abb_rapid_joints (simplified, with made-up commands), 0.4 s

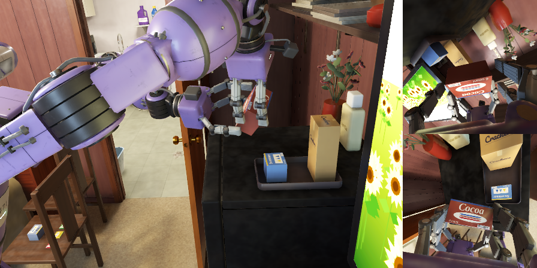R joints 135 38 -83 48 121 -84 -111, 712 73 1315, 16 38 -91, -41 -81 -42, 90. L joints 109 86 -84 125 -3 -37 81, 688 100 1286, 90 -43 -3, 41 81 41, 116. Torso joints 470. Camera 576 -626 1565, 0 91 -41, 100 -4 -9
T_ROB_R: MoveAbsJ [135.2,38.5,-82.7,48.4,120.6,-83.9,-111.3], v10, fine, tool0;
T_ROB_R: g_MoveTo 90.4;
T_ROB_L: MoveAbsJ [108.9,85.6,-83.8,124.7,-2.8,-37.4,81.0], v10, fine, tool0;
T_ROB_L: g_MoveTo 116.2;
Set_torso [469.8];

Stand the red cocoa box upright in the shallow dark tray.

T_ROB_R: MoveAbsJ [136.5,38.8,-84.6,50.6,116.2,-84.1,-114.0], v40, fine, tool0;
T_ROB_R: g_MoveTo 87.6;
T_ROB_L: MoveAbsJ [107.0,92.0,-82.5,130.5,-3.7,-36.8,81.9], v100, fine, tool0;
